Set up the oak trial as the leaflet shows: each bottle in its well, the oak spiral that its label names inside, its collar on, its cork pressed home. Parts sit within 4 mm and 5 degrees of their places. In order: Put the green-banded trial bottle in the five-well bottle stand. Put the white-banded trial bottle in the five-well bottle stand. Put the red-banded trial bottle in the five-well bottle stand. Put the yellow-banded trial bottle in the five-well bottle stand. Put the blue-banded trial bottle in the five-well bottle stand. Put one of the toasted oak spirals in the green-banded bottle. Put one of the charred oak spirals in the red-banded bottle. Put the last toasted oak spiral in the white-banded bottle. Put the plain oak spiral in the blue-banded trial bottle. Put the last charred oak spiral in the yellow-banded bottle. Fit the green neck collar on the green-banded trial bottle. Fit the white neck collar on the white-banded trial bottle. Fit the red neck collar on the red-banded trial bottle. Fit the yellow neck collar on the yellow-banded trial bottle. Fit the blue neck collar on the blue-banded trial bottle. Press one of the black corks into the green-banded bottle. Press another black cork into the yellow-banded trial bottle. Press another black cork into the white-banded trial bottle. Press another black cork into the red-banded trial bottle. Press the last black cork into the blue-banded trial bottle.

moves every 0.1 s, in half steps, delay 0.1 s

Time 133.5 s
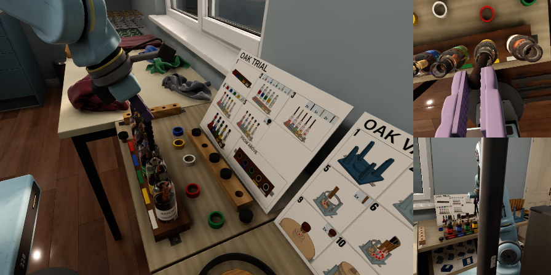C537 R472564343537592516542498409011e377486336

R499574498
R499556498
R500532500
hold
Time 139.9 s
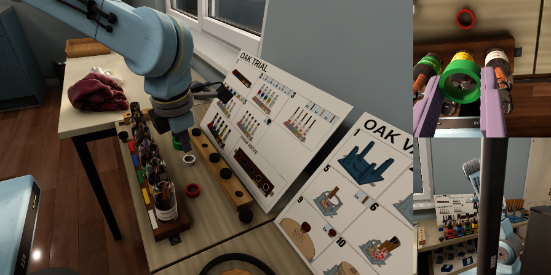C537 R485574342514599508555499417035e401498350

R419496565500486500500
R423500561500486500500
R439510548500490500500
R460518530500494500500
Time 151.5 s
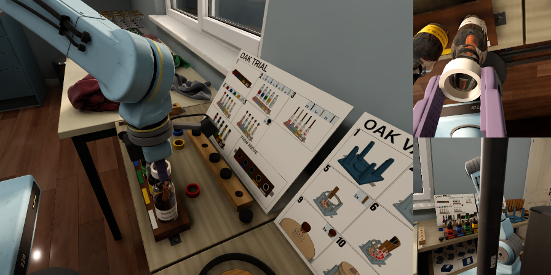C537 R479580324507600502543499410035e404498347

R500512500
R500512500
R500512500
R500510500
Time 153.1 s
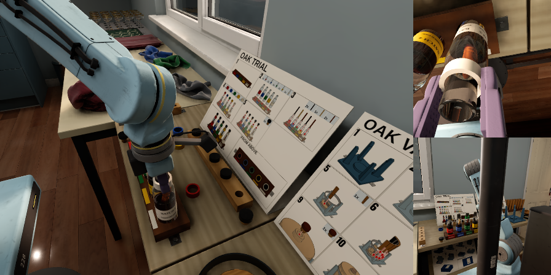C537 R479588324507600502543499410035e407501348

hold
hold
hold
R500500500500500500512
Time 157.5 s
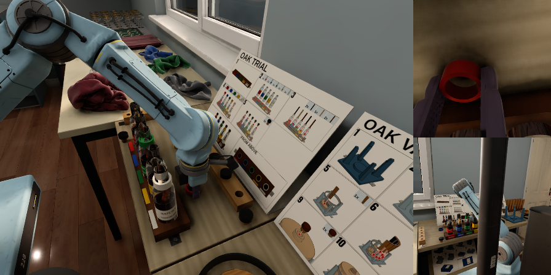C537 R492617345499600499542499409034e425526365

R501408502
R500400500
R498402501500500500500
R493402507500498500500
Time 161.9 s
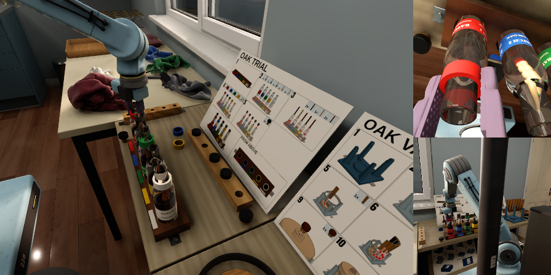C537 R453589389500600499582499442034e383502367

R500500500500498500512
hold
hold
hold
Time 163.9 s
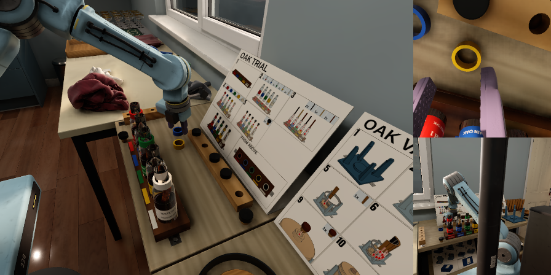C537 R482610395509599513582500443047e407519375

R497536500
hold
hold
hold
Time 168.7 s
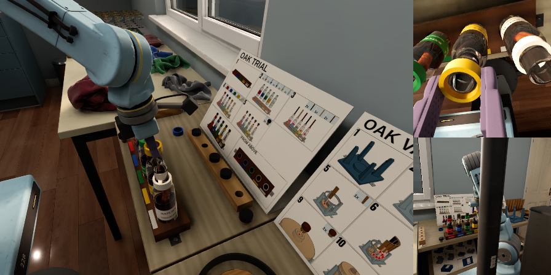C537 R473581340514599506543499410035e393495349

R500512500
R500512500
R500512500
R500510500
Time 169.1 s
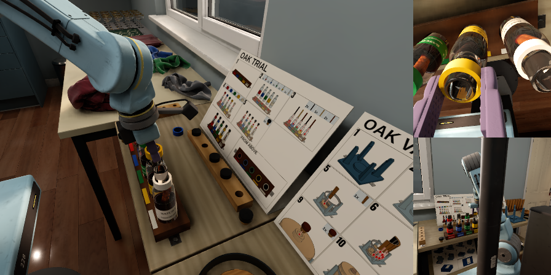C537 R473583340514599506543499410035e394495350

R500510500
R500510500
R500512500
R500512500
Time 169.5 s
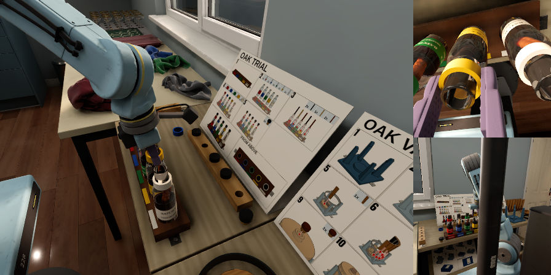C537 R473586340514599506543499410035e395496351

R500512500
R499510498
R499508498
hold
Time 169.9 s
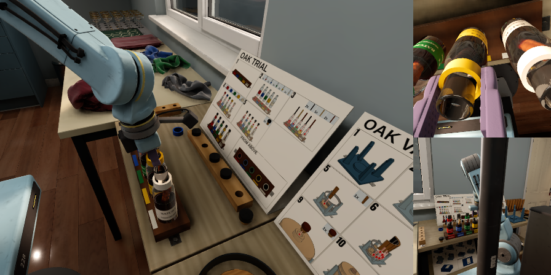C537 R473588340514599506543499410035e396497351

hold
R501502502500500500511
hold
hold
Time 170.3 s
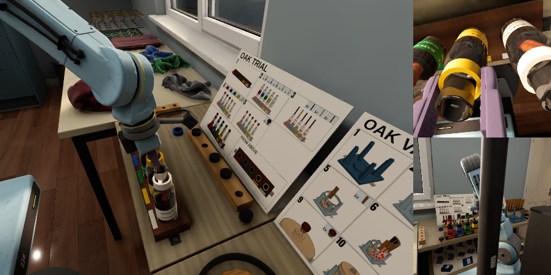C537 R473588340515599506543499410040e396497351

hold
hold
hold
R500474497
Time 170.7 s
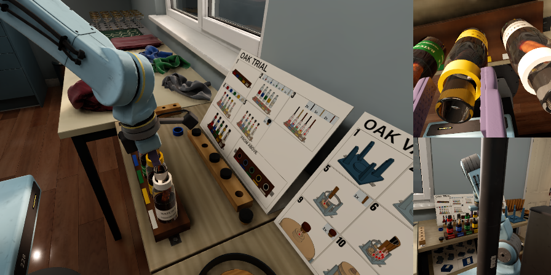C537 R473588340515599506543499410047e396497351

R502446496
R501422504
R503418522500498500500
R504454554500494500500
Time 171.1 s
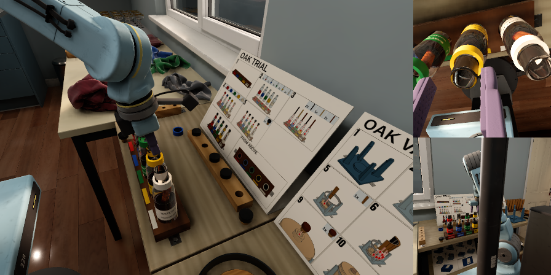C537 R473576341515599506543499410047e392494349

R507502579500492500500
R507536593498492501500
R506548591500492500500
R506556591500490500500
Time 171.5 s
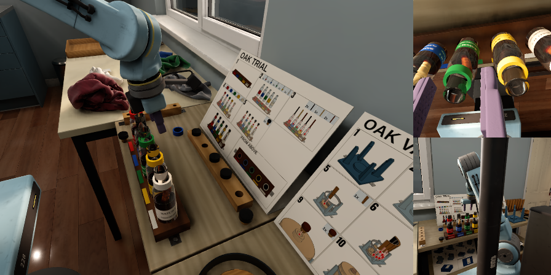C537 R474577357514599506548499412047e391496354

R506556589500490500500
R508554587502492499500
R505554587502492499500
R505554587502490499500
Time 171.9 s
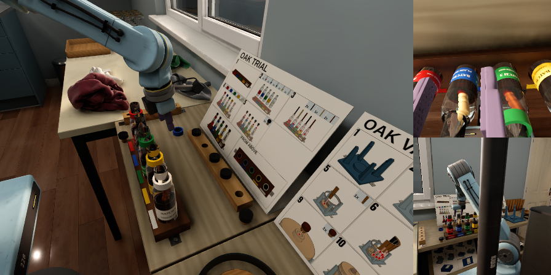C537 R476589377514599507554499416047e394504366

R506556589502490499500
R506556589500490500500
R506556589500492500500
R507554586502492499500
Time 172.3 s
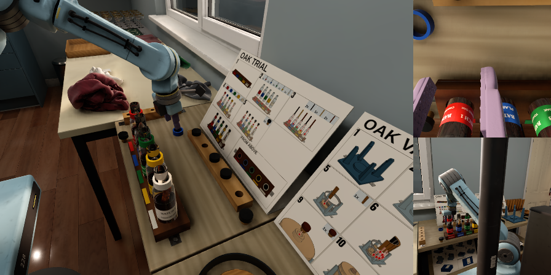C537 R477601396513599508560499420047e397515377

R506552581502490499500
R504550561
R502544538502496499500
R502526516
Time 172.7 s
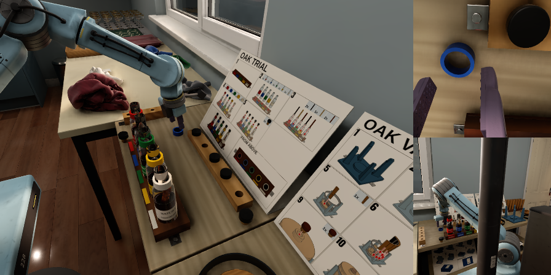C537 R478613411513599509564499423047e400526386

hold
R500500500500500500500
hold
R500502500
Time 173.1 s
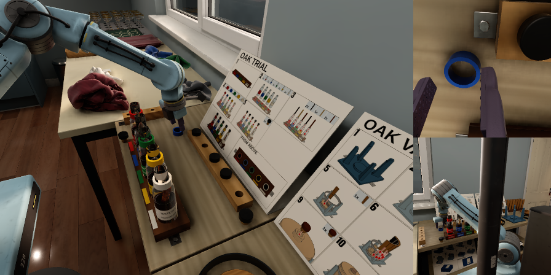C537 R478615412513599510564499423047e401528387

R497512500
R496522501
R497528502
R497528502500500500460
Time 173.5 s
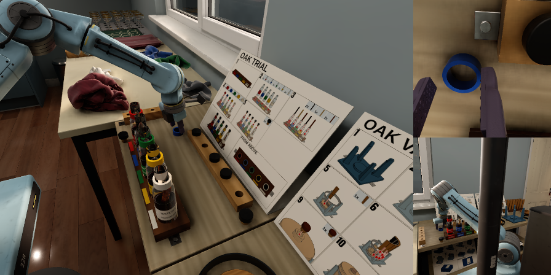C537 R478619413513599510564499423047e401530388

R498516501500500500460
R498504501500500500460
R498500501500500500460
hold
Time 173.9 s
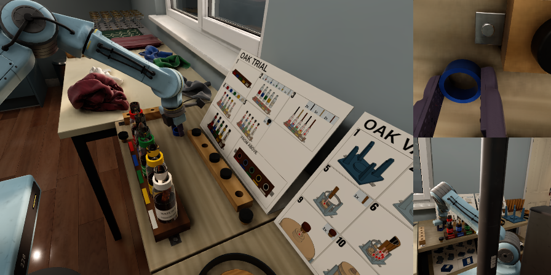C537 R477621413513599510564499423036e401531389

hold
hold
hold
hold
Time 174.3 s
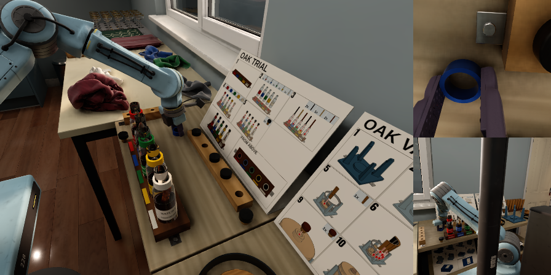C537 R477621413513599510564499423035e401531389

R500476500
R500446500
R500420500
R500406500
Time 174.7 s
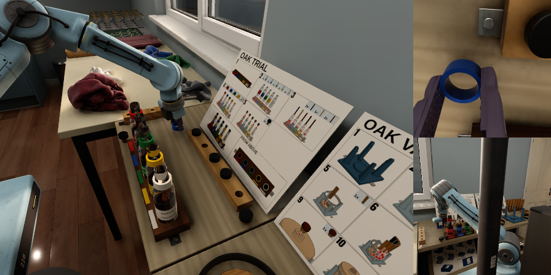C537 R477613413513599510564499423035e400528388

R498396497
R494400487500502500500
R488408469500506500500
R477422450500510500500
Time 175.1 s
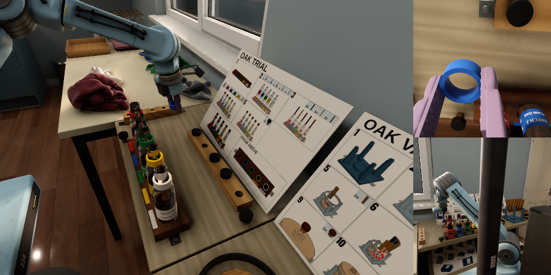C537 R476591411514599510564499423035e396519382

R468438430500514500500
R461456417498516501500
R459472411498516501500
R457478408498516501500
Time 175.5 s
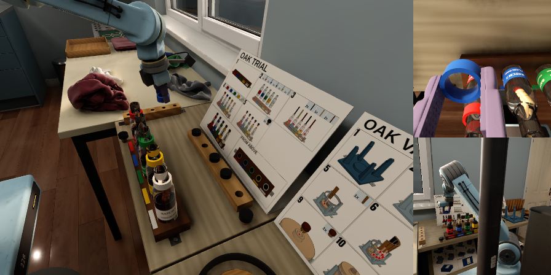C537 R469579395515599508555499417035e387507373

R457478408500516500500
R460482413500516500500
R468496430498514501500
R479510453498508501500
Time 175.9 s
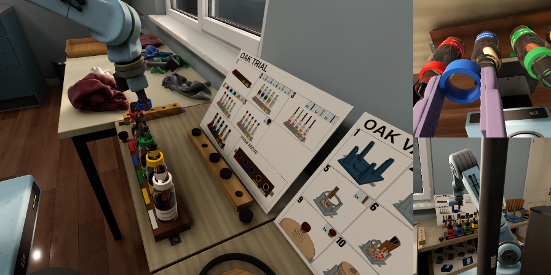C537 R460575375516599507544499410035e377495359

R491512480
R497504492500502500500
hold
hold
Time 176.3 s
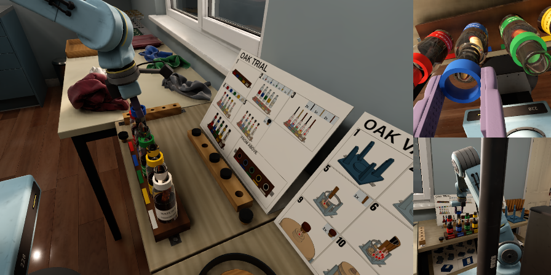C537 R458576372515599506542499409035e376494358

hold
R500504500
R500506500
R500508500
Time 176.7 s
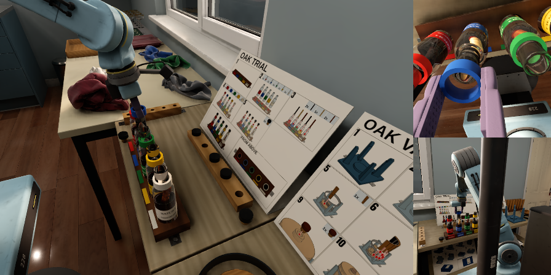C537 R458577372515599506542499409035e376495358

R500510500
R500512500
R500512500
R500512500
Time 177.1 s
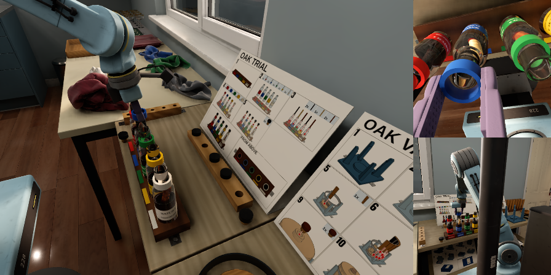C537 R458579372515599506542499409035e377495359

R500512500
R500512500
R500510500
R500510500
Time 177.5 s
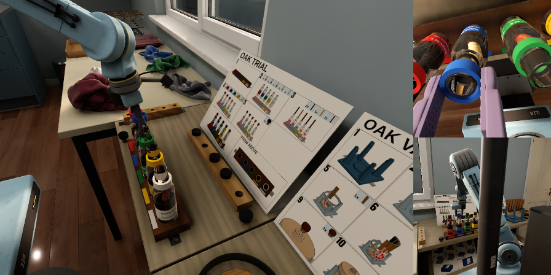C537 R458582372515599506542499409035e377496360

R500512500
R500512500
R500512500
R500510500
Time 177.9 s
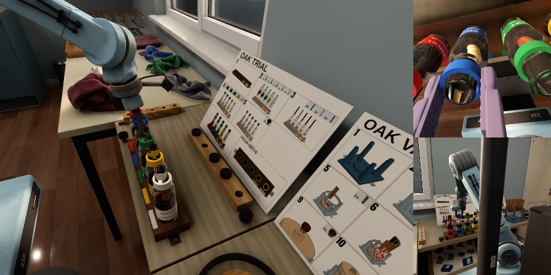C537 R458584372515599506542499409035e378496361

R500510500
R500512500
R500512500
R500510500
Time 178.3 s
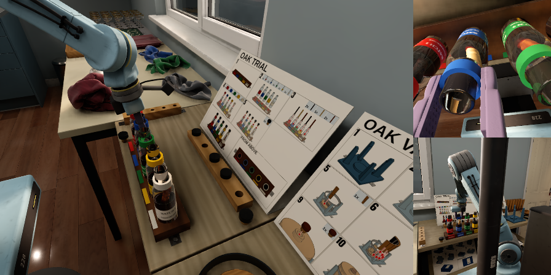C537 R458587372515599506542499409035e379497362

R500508500
hold
hold
R500500500498500501511
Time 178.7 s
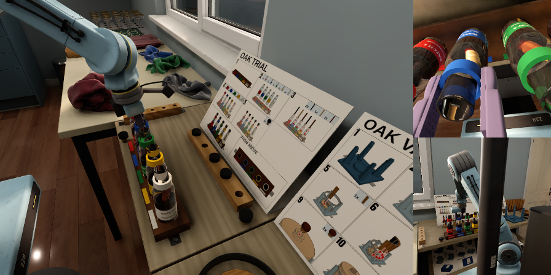C537 R458588372515599506542499409035e379498362

hold
hold
hold
hold
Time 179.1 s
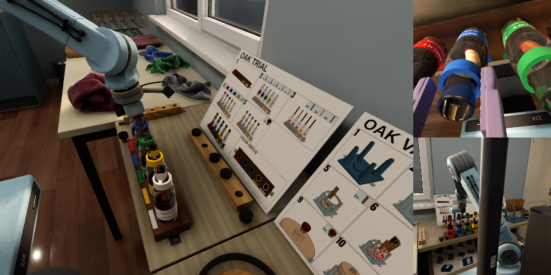C537 R458588372515599505542499409046e380498363

hold
R500476497
R509456496500500497500
R535466497502500496500
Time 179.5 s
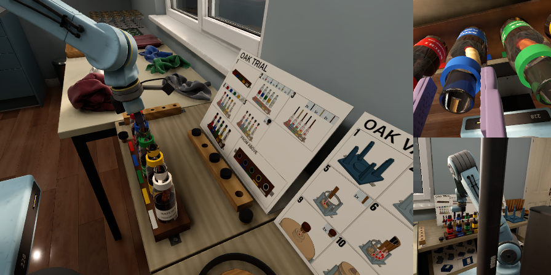C537 R459585372515599506542499409046e379497362

R563490499504500495500
R582520498503500493500
R588538499503500490496
R589550501505500489500
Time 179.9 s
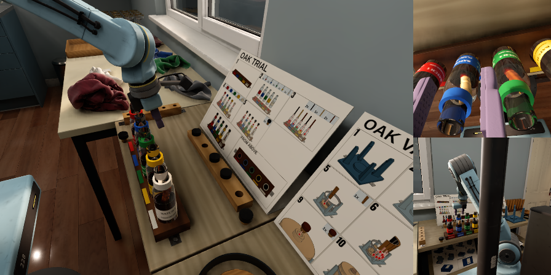C537 R473584371520598507542498409046e386500363

R588552499506500491500
R589552498504500492500
R588550499504500492500
R588550499505500489500
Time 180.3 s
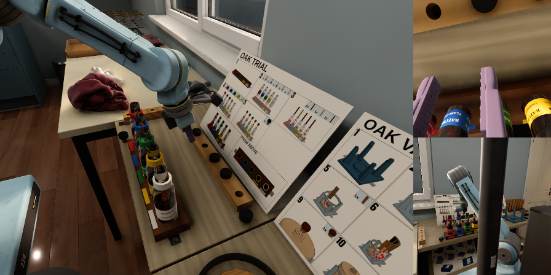C537 R492596371525596510542499409042e403510368

R583550500505500489500
R560548502504498492500
R537542501
R517526500
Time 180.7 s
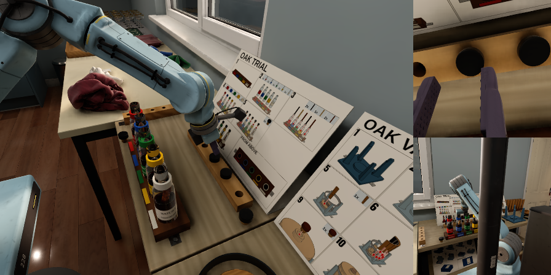C537 R507606371530594513543499409042e417521369

hold
hold
R500500500
R500502500
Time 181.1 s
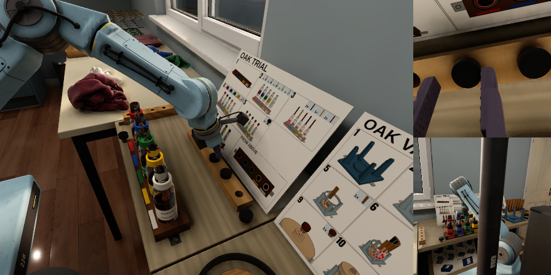C537 R508608371531594513543499410042e420523369

R498512501
R497522500500502500500
R498528501
R498526501500500500460
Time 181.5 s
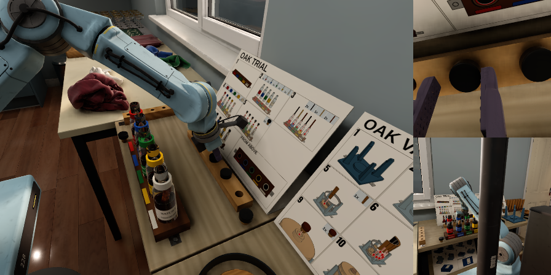C537 R508611371531594513542499409042e420524369

R500516503500500500460
R498506504500500500460
hold
hold
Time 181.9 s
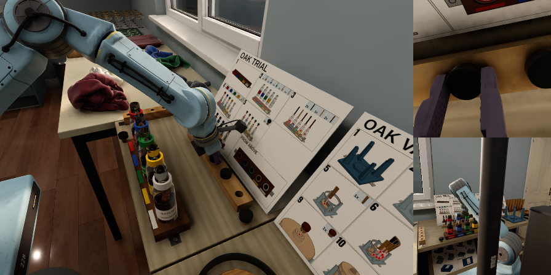C537 R508614372531594513542499409030e421525370

R500500500
hold
hold
hold
